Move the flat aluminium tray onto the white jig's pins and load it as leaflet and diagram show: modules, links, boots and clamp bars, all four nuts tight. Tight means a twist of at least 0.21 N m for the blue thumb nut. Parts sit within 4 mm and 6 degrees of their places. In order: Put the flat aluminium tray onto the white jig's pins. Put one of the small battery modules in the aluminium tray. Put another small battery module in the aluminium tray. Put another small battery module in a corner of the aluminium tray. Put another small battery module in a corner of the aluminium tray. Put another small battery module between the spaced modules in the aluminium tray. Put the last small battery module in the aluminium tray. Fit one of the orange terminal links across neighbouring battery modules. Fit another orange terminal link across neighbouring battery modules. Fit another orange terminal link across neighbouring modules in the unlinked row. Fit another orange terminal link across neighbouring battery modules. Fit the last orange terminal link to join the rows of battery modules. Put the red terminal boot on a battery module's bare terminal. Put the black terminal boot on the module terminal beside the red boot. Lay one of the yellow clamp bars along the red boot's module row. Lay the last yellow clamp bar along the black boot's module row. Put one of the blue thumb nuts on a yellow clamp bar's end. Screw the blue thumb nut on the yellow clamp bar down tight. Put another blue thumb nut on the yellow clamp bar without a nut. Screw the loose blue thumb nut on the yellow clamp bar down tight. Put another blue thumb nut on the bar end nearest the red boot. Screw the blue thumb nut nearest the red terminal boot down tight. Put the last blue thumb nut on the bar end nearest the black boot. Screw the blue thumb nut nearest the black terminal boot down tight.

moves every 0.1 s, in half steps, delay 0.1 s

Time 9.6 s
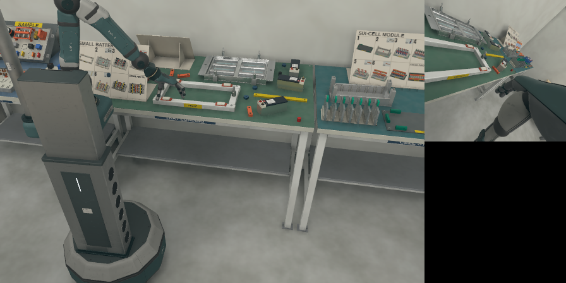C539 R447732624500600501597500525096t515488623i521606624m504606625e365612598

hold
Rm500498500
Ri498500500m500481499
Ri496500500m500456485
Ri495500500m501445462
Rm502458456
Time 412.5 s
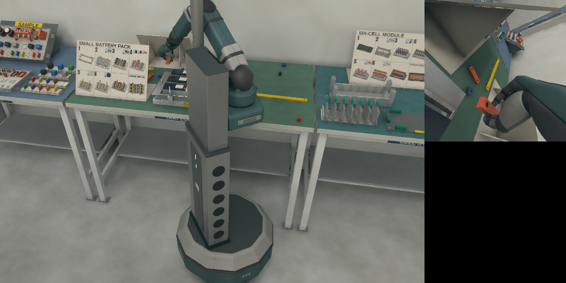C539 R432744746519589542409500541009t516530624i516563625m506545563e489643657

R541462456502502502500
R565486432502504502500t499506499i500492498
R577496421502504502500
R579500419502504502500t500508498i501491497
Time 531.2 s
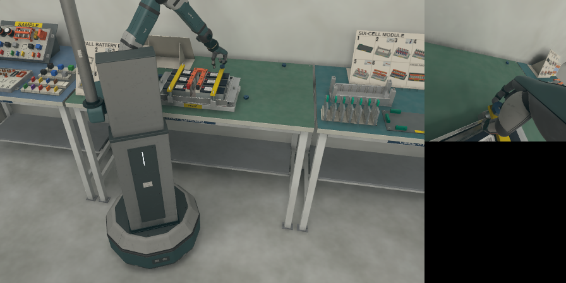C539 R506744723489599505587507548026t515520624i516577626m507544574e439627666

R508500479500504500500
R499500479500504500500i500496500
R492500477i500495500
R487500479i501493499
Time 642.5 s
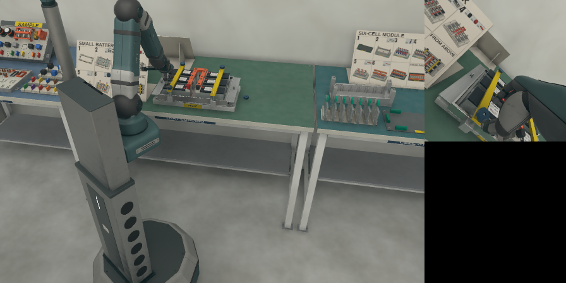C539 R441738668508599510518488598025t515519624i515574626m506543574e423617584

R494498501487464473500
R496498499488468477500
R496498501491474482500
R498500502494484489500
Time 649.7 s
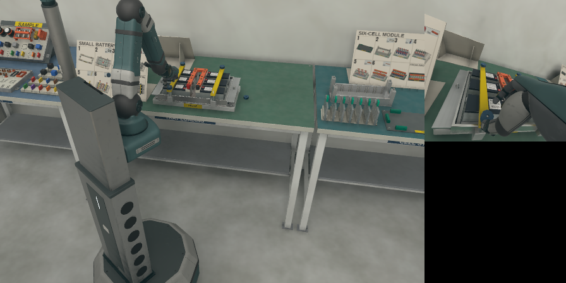C539 R441739668484595526556488582025t515519625i515575625m507544574e424618585

R495496505484462468500
R493496505484460468500
R493496503486460469500
R494498501486460469500
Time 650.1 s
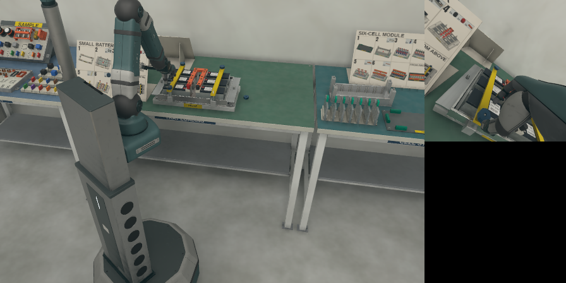C539 R441738669503599512525488596025t515519625i515575625m507544574e423617584

R493498503486460469500
R493498503486460471500
R496498501487464473500
R496498501492470478500
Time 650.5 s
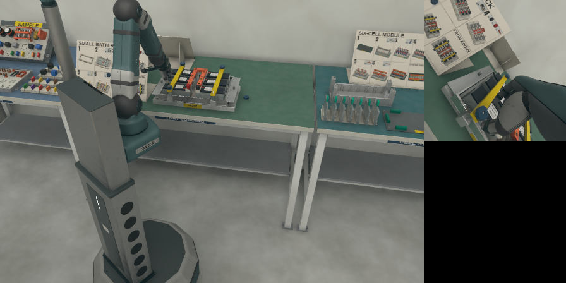C539 R441738669523597505494496600025t515519625i515575625m507544574e422617584

R496498499496484489500
R498500500
R500500500500500500500
hold
R500500500500502502500
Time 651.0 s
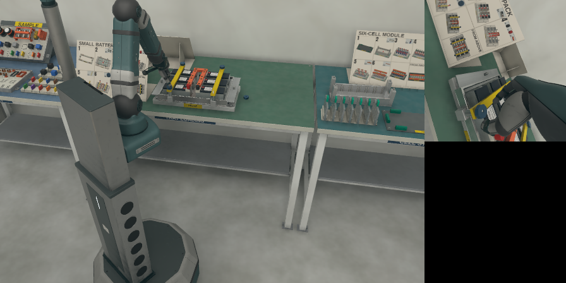C539 R441737669530595505483500599025t515519625i515575625m507544574e422617584

R502504500500514510500
R504510501498526520500
R506514501499532524500
R506516501499532524500
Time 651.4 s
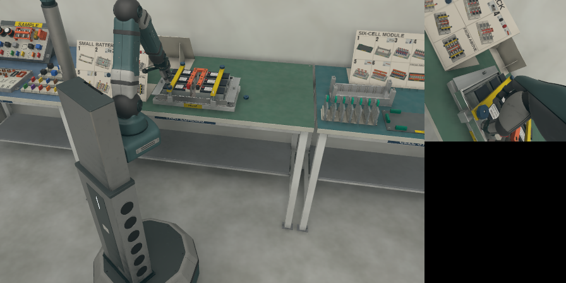C539 R441739669521598501496500600025t515519625i515575625m507544574e422618585

R504522501499522516500
R502528500500510508500t500507500i500494500
R500520500t501513500i501488500
R500506500500500500500t501513500i501488500
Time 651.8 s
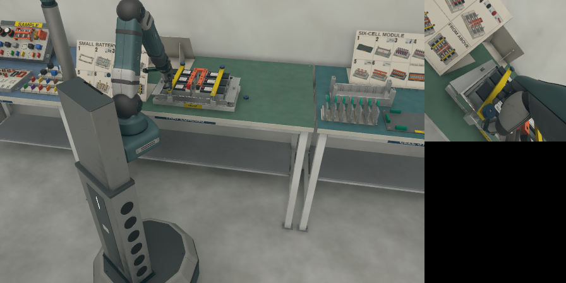C539 R441744669510599499510500599017t515524625i515569626m507544574e424620590

R500500498t501504499i501496499
Rt502512496i502489496m500500498
Rt502523491i503478491m500500497
Rt503528489i504474489m500500497
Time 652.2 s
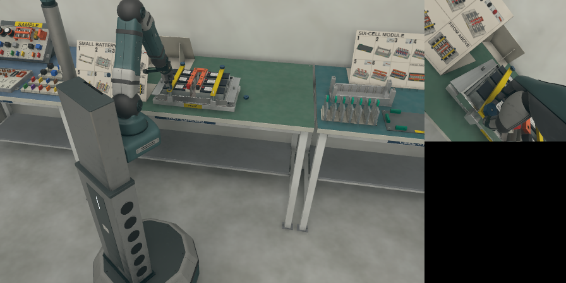C539 R441744669511599499510500599012t515527624i516565625m507544572e424620590

Ri504474489m500500497
Rt503529489i505472489m500500497
Rm500500497
Rm500500497
R498498502502502502500
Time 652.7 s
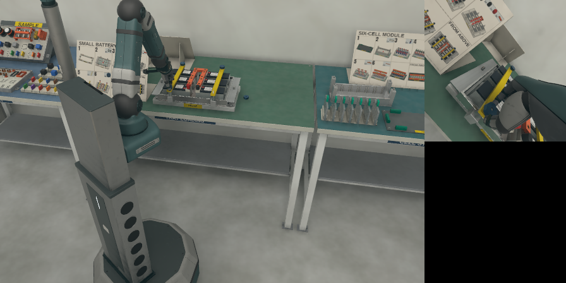C539 R441744669511599499510500599011t515528624i515565625m507544569e424620590

R500498502502516511500m500500497
R502498500504530521500
R504498501505536524500t505529489i505473489m500500497
R504498499507538524500
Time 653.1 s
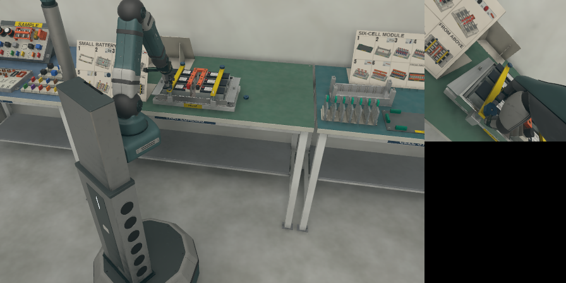C539 R441744669500600500525500597011t511528624i515564625m507544565e425620590

R505498497511538525500
R507498497513538525500t510528490i504475490m500501499
R507500497513540525500
R505500497516536524500t513527490
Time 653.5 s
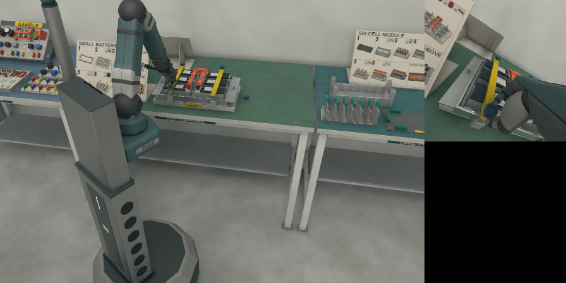C539 R441744668485599508548500588010t508529623i515564625m507544563e425620590

R503500496511522515500
R502500498t517526491i504477491
hold
Rt518525492i504477491
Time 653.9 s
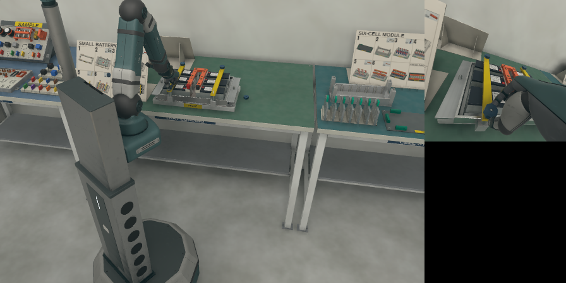C539 R441744668477595519562500579009t505530622i515564625m507545563e426620590

R502500500502504502500
R502500498508514510500t519525491
R505502497515526517500
R505504495520530521500t521525492i504478492
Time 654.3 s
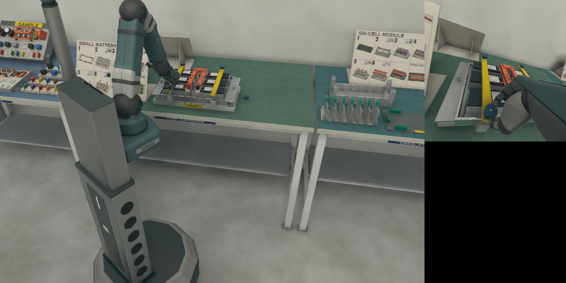C539 R441744668474594524567500575009t505530622i515564625m507545563e426620590

R503504495524532521500
R503506495528532524500
R505504495528528522500
R507504497520518514500t516525491i502476490
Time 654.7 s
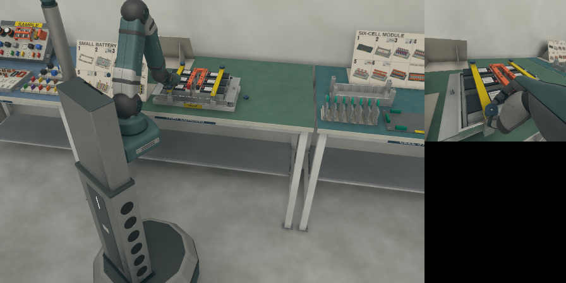C539 R441744668466580549582500557011t511529623i517566626m507545563e427622593

R506502499
hold
Rt517525491i504477491
Rt512519494i503482494
Rt505507499i501494499
Rt500499500i500501500
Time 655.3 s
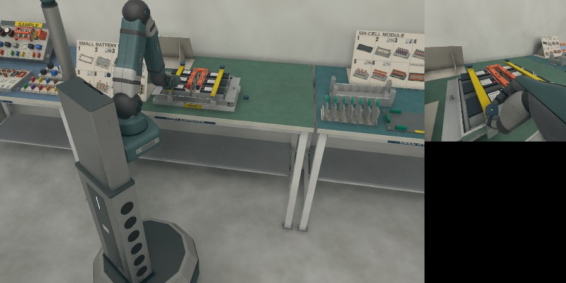C539 R441744668466578553584500555012t511528624i515567626m507545563e427623594

Rt500497500i499503500
Rt500495500i499505500
Rt503491500i499509499m500499505
Rt505491501i500505500m500498507
Rt504495501m499498508
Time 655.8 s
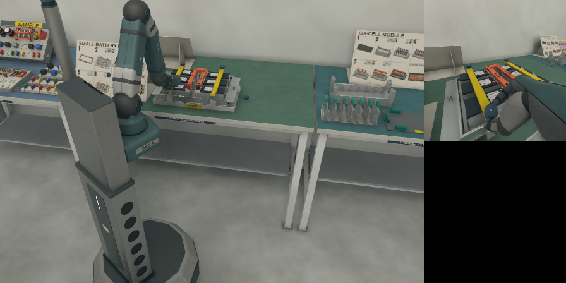C539 R441745668466578553584500554020t511523624i514572625m507544564e428623594

R502496498i501501500m499500506
R511474498498500498500m499501504
R525452497495500495500
R557462491488500487500m500500502
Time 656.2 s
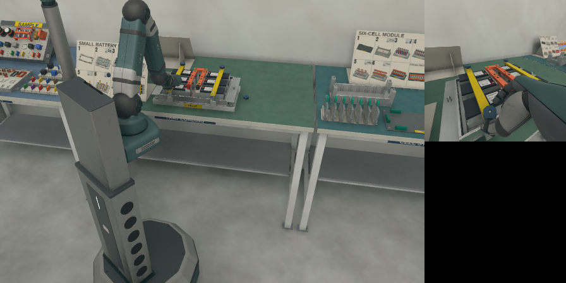C539 R443741668467579552584499554026t515518625i515575625m506543573e427619589

R590484490481502482500
R608496500479500481500
R613498505479500481500
R614498513481498484500
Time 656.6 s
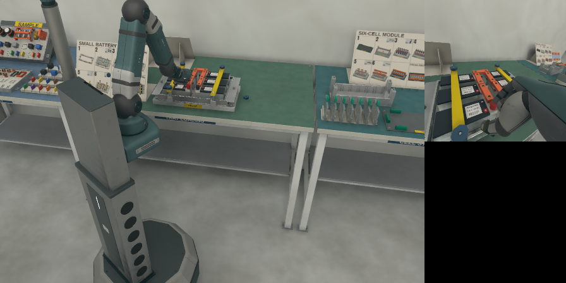C539 R462738667478588541584496554026t515518625i515576625m506543574e432619586

R612498521482498486500
R613498525484498489500
R613498525484498490500
R613498527486498491500
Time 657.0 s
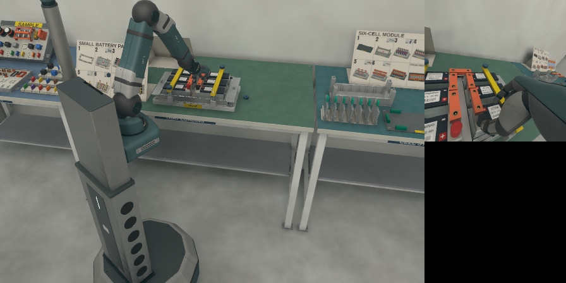C539 R486737672486595528583496556026t515518625i515576625m506543574e441624591

R611500527487498491500
R608500528489498494500
R610500529489498494500
R610500529489498494500
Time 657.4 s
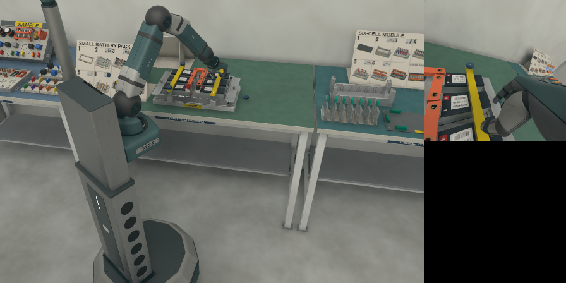C539 R510737678490598518582498558026t515518625i515576625m506543574e452633597

R608502528489496494500
R603516527491496494500
R593536525493496496500
R562568517495498497500
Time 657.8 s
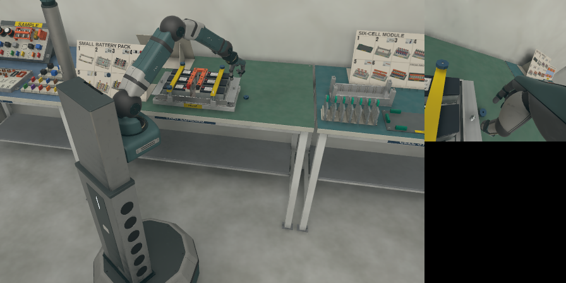C539 R532740684492599510580500560026t515518625i515576625m506543574e464648604

R529590506
R508582502
R500562500
R500534500
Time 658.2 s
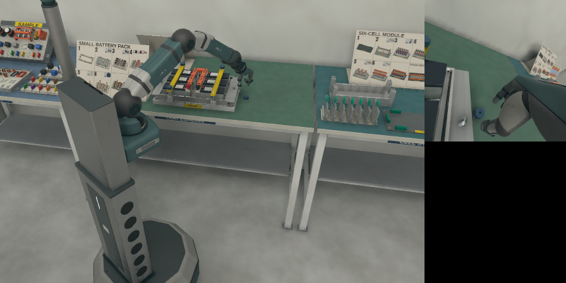C539 R539755686493599508580501561026t515518625i515576625m506543574e468657607

hold
hold
R498500498
hold
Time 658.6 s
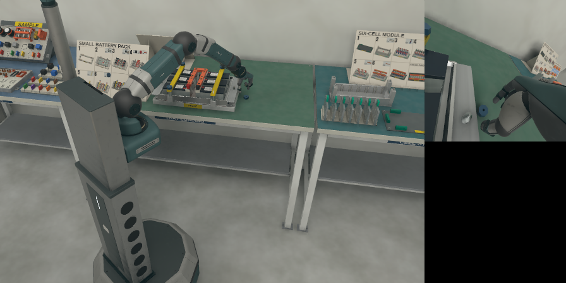C539 R539759685493599508580500561026t515518625i515576625m506543574e469659608

R502504502
R509518508505508503500
R514536513511516506500
R515546515513518507500
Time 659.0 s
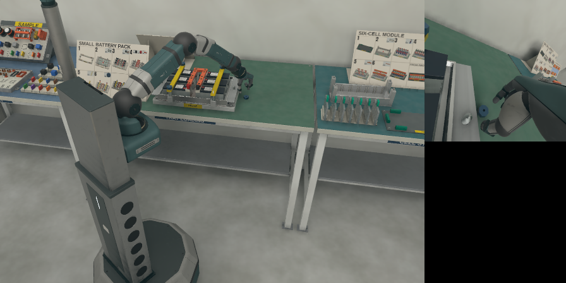C539 R540762687492599511582500557026t515518625i515576625m506543574e470663609

R514548513511516506500
R509544506
R504534501502504500500
R500518500
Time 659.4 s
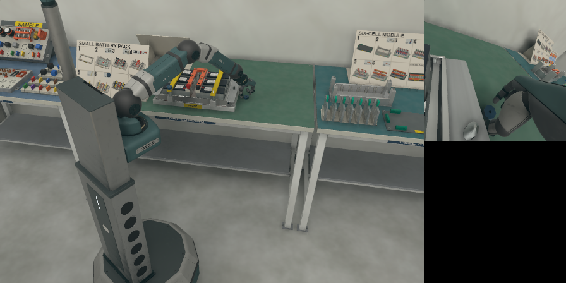C539 R542771689490598518587500550026t515518625i515576625m506543574e472670611

R500504500500500500500
hold
Rt501507500i500495500
Rt501511500i500489500
